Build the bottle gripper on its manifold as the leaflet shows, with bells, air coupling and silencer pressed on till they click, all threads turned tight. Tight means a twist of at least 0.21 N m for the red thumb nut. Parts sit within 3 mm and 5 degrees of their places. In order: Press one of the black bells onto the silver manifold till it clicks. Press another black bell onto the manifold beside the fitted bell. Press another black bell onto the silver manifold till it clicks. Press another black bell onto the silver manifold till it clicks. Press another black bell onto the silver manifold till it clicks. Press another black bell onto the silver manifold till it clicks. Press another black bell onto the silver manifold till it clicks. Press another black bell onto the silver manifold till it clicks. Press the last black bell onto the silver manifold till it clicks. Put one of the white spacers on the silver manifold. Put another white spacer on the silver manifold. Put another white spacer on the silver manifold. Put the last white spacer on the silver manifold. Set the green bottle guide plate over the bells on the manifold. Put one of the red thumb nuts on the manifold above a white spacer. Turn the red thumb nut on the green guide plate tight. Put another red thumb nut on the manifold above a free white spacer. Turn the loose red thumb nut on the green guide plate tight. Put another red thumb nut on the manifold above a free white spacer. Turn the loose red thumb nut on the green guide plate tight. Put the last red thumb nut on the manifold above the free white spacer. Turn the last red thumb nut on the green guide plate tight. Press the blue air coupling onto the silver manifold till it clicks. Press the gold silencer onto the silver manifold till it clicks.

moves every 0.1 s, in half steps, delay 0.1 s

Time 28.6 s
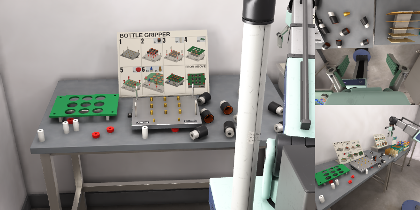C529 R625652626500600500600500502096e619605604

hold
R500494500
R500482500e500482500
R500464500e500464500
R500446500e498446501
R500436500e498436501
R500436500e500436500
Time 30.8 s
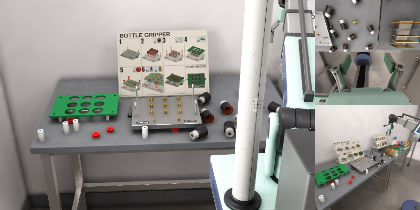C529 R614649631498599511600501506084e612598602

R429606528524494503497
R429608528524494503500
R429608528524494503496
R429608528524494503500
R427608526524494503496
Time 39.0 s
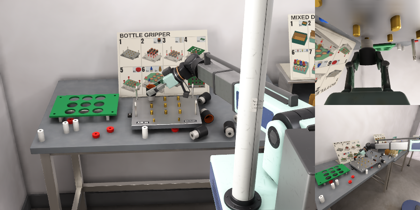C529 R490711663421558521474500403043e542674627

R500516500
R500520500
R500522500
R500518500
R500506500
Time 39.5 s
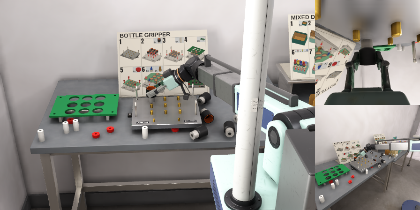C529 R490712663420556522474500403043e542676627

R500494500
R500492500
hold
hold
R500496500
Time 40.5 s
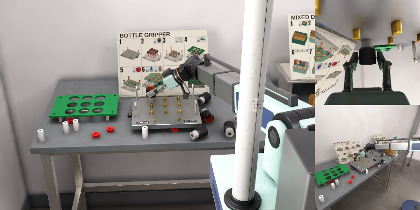C529 R490712663421557521474500403051e542675627

R507482499
R516462497500498500500
R534450499498496501500
R558450505500492503503
R584462514500488506500
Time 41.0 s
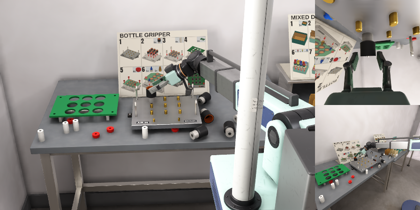C529 R493706663420557520475500403051e544671627

R605478520501484507505
R616490523499480508500
R622496524501480510500
R623496525501480510500
R623496525501480510504
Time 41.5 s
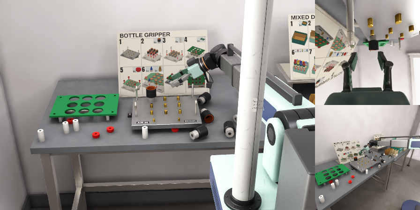C529 R517702667415552510488499401056e565669636

R620496525501480510500
R615498525499480508500
R603504521499482508500
R591514519501484507500
R574544515501486507500
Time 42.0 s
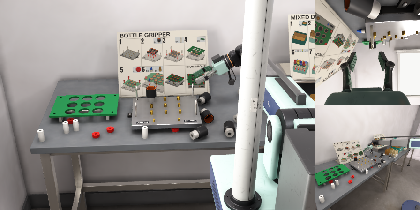C529 R541702672411546498502499400060e589671647

R557568511501488507503
R533580508500490506500
R517570504
R503546500
R500522500500498500500
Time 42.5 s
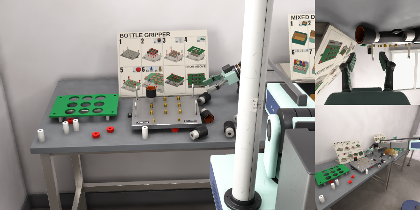C529 R551715674410542492509500400063e600685654

hold
hold
hold
hold
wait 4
R497500500510482484500
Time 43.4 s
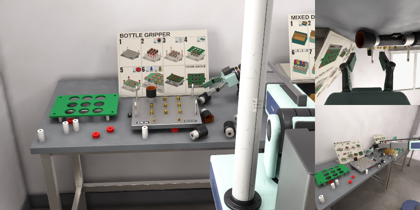C529 R551717674410542491510500400063e600687654

R496500501519462467500
R493498504527444458500
R493500504526438456500
R494500502523434459500
R495498504518432460500
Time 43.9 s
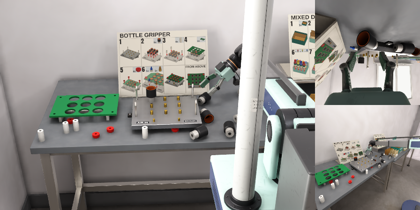C529 R550717674429565473541508409063e592678663

R495496504514430461500
R495496504511434464500
R495498504507452475500
hold
hold
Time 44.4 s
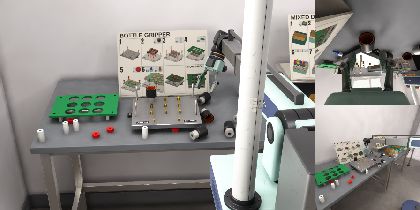C529 R549716675464582455578500437063e572668675

hold
hold
hold
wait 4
R500516500
R500534500
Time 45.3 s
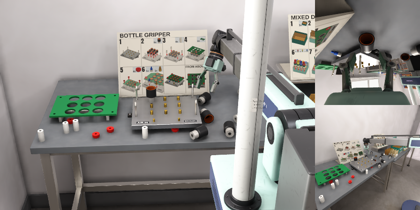C529 R549716675465582455579500439063e571667676

R500552500500498500500
R500558500
R500548500
R500534500
hold
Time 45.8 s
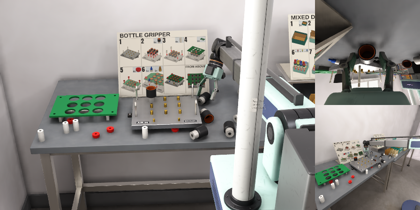C529 R549727675465582454579500439063e571676676

R500504500500500500469
hold
hold
hold
R500496500
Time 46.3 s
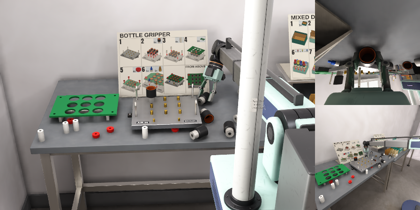C529 R549728675465582454579500439043e571677676

R500474500503498503500
R500446500508494506500
R498414501515488514500
R498394501521484518500
R497384500527480524500
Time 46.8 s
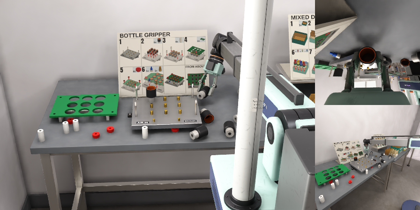C529 R549718675463583457582507443043e571670675

R494382500532476525500
R486394496539472527500
R476412494545468530500
R468438491549466529500
R461460489549466529500
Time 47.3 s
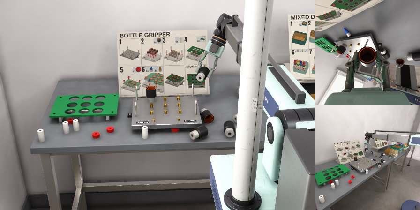C529 R546695675454584472587536466043e574649667

R453484485551466528500
R444498485553464528500
R437510483559464525500
R433518481565462523500
R432524480568462520500
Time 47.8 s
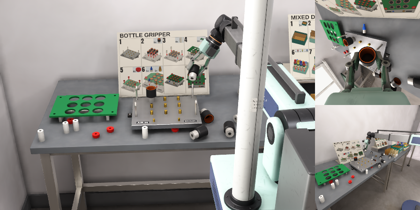C529 R535693672442581492581558509043e570646653

R433526478571464518500
R432526480573464513500
R431524478574466509500
R431526478573468505500
R431524478575470501500
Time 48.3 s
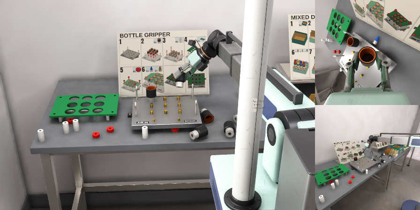C529 R520699667433572517565547559043e563655635

R433524478575472498500
R435526480574474497500
R447532482561480494500
R463536488543486494500
R481526493523492496500
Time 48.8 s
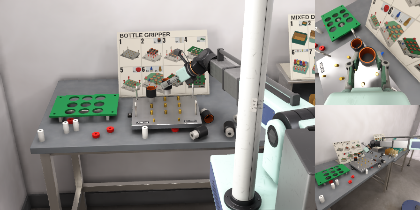C529 R506705663429559538552507585043e553666619

R492514497510496499500
hold
hold
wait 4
R500504500
R500510500
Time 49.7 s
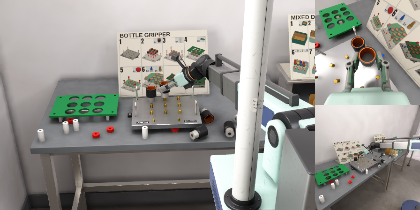C529 R504707663429557541550500587043e551671616

R500514500
R500514500
R500510500
hold
hold
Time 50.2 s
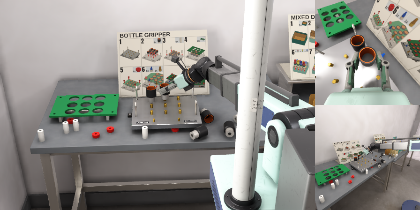C529 R504710663429557540550500587043e551673616

hold
R500506500
R500514500
R500520500
R500520500
R500518500
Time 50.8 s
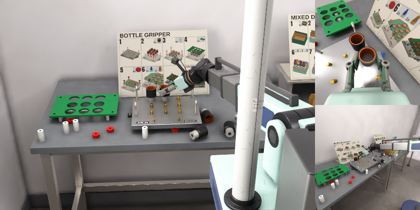C529 R504712663429557541550500587043e551675616

R500520500
R500522500
R500518500
R500506500
R500494500
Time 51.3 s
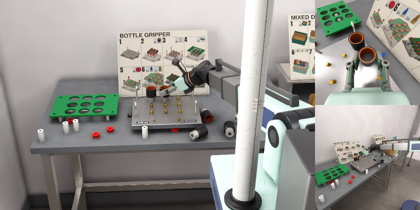C529 R504712663428556541550500587043e551676616

R500492500
hold
hold
R500496500
R500498500500500500510
R500500500500500500508
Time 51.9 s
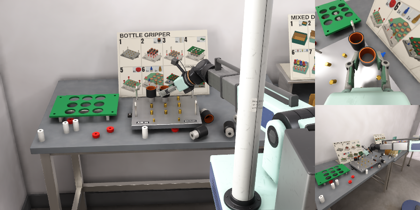C529 R504712663429558540550500587043e551675616

hold
hold
R502500499
R506482498
R513462494498500501500
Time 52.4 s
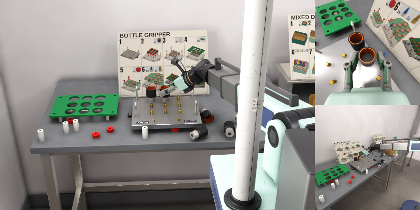C529 R504712663429558541550500587051e551675616

R531452486487506506500
R545454479472512511500
R564472473455518515500
R574488472442522519503
R583502470433528521500
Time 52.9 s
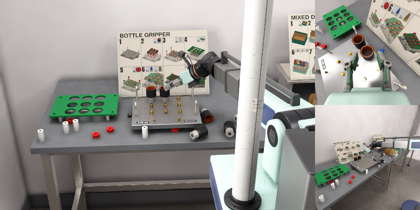C529 R511704660428559537554514583051e557667614

R584508469428530521500
R586510468426532519500
R586508468425532515500
R586508468425532512500
R586508468426532509503
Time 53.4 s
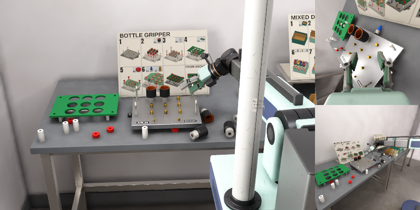C529 R529705653425563521564559549054e574666616

R586510468426532506500
R587510469425534505504
R587510469425534502500
R587508469425534499500
R586508468427534495500
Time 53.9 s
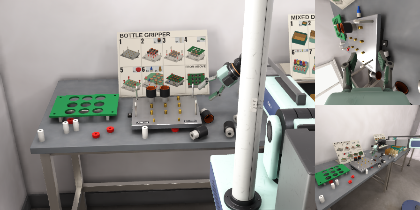C529 R548707646424565504565576494058e590666619

R586508468425534494500
R586508468426534491500
R586508468427534487503
R583508470432532485500
R578510471435530483504
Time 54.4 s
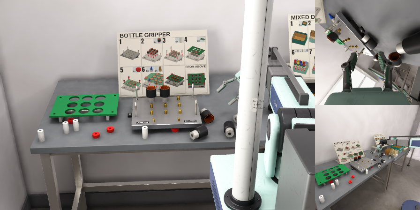C529 R567709638426566487559554440058e606668621

R573512474439528482500
R567516476442528482500
R554530480449524484500
R541542486456520486500
R523538490471512491500
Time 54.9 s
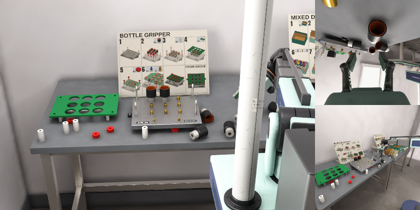C529 R582712633429565473546513412062e617671624

hold
hold
hold
hold
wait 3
R500516500
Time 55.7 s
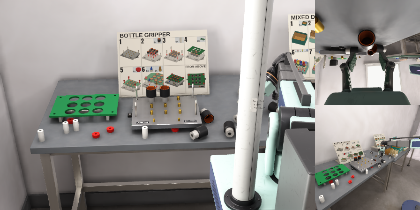C529 R585716631430564468542500409062e619676626

R501534502
R501552502
R501558502
R500548500
R500532500
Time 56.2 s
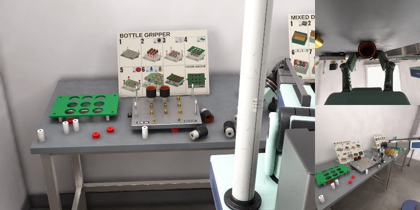C529 R585725632430564468542500409062e620682626

hold
R500504500500498500470
hold
hold
R500500500
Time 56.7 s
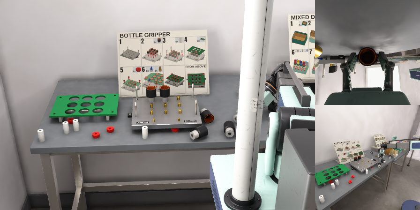C529 R585728632430564467543500409055e620685626

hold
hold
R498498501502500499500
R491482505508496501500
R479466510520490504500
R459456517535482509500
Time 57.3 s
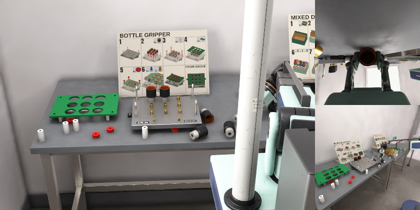C529 R585727632431565468543501410043e619685626

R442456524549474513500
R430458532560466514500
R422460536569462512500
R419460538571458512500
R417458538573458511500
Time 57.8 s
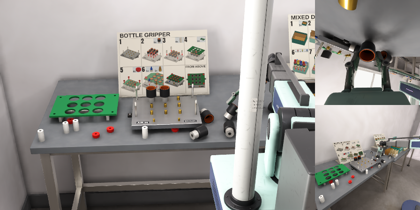C529 R573718637431569478559535427044e608674626

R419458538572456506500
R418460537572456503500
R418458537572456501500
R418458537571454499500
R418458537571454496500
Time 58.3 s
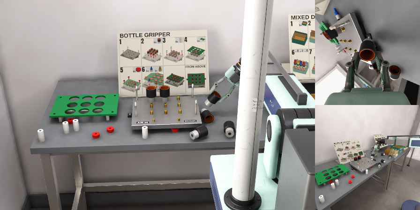C529 R555709646433574494573564477043e592664624

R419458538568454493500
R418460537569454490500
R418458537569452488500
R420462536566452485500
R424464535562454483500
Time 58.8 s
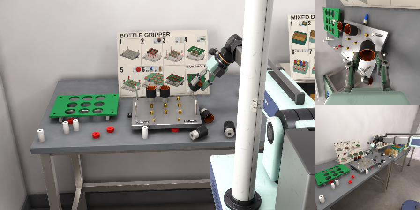C529 R537700654437577511574556536043e575655623

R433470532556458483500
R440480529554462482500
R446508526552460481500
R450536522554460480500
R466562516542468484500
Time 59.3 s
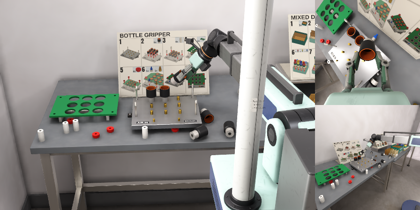C529 R523695661442578525561521576042e560651622

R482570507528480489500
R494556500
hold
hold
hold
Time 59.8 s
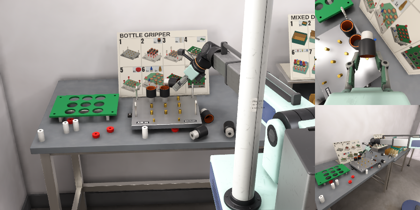C529 R519706664444576533550500587042e556661621

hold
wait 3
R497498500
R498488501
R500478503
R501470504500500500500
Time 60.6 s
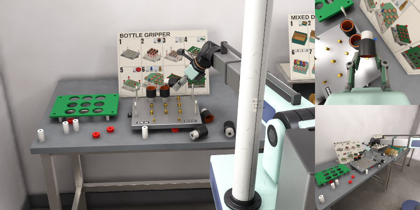C529 R519705664444577532549500587041e556660621

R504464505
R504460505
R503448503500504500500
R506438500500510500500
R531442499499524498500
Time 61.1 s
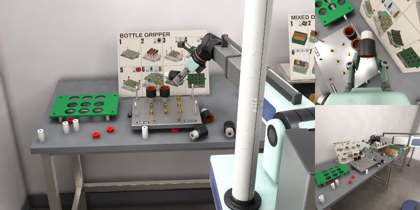C529 R520696665445577533551500586041e556653622

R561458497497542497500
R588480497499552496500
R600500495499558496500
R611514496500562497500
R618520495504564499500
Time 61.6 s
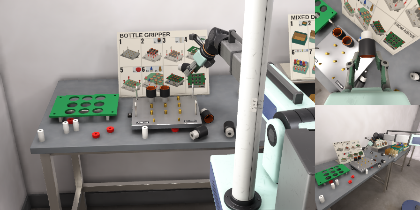C529 R535690664460579547576499566041e561646614

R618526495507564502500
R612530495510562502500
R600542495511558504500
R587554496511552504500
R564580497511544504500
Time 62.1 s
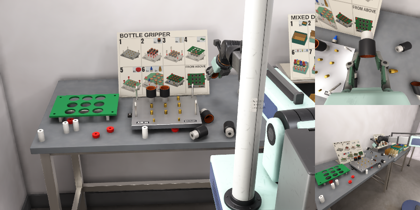C529 R558697663484575564597499525041e570652602

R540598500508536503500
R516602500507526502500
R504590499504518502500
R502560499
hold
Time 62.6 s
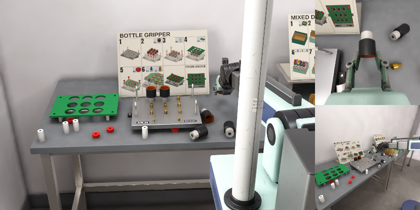C529 R565716662498571571600500503041e570670598

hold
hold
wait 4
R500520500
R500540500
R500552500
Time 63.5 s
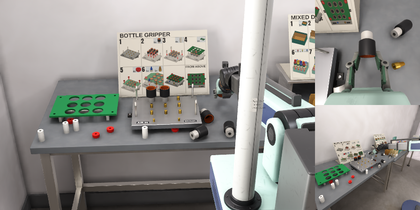C529 R565719662498571570600500502041e570674598

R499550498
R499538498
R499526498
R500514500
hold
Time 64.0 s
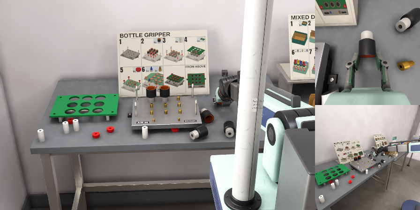C529 R565729662498571571600500502041e569682598

hold
hold
R500500500500500500520
hold
hold
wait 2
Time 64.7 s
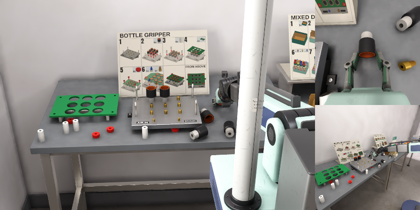C529 R565729662498571570600500502057e569682598

hold
hold
hold
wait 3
R499494508500504500500
R496486517502508499500
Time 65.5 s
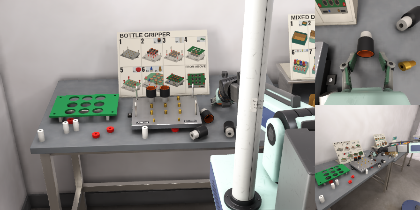C529 R565729662498571570600500502061e569682598

R496486522502508499500
R494490521
R496494520
R495496518
R496496514
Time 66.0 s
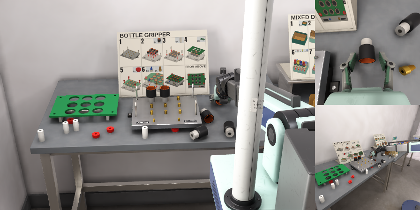C529 R564727667501570571600500498061e567681602

R498498507500500500470
hold
hold
hold
hold
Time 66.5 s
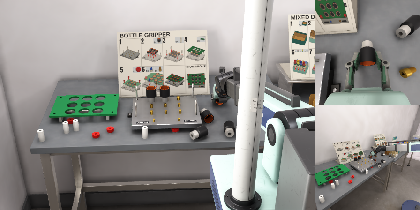C529 R564727668501571571600500498043e567680604

hold
R500496500
R500478500498500501500
R497452500494502505500
R477424498483510520500
R456406496469518535500
R435406496459524544500
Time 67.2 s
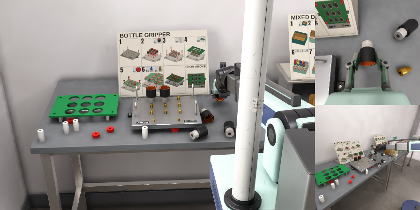C529 R563720668500573568600504496042e567674605

R425414494454526548500
R417422493449528548500
R410422491446530547500
R406420492440534544500
R403420492435536541500
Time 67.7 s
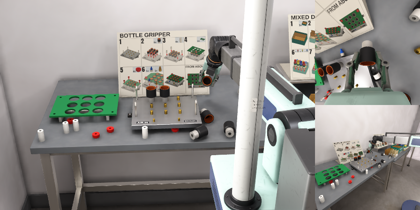C529 R547701666483589542591531471042e561650618

R406422492432538535500
R410428491433538529500
R418444492436534521500
R430466492441530517500
R442500495444528515500
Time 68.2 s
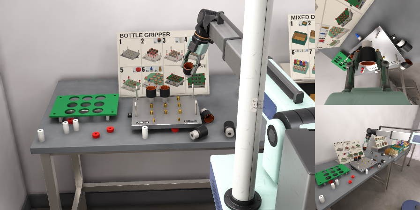C529 R528686665466594505569529433042e552634637

R454536495448526513500
R470576497455522510500
R485604498464518505500
R496606498476512503500
R500594500483508502500
